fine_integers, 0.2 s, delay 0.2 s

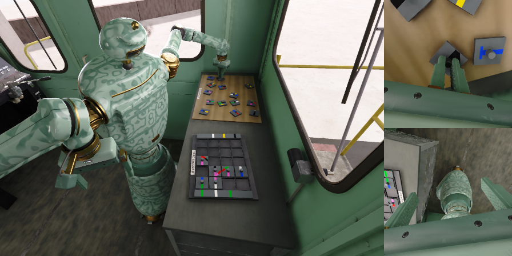R 363 -340 251, 0 1 -100, -64 -77 -1, 110. L 197 666 40, 1 0 -100, -99 16 -1, 11. Base. Camera 707 -410 662, -43 58 -69, 83 56 -5
36305,-33988,25076,-29471,10654,94,11000,19689,66648,4031,-20332,23846,-78,1085,0,0,0

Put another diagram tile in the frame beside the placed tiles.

36318,-34033,25060,-29467,10652,96,11000,22315,61462,7544,-21299,22979,-101,0,9,15,1
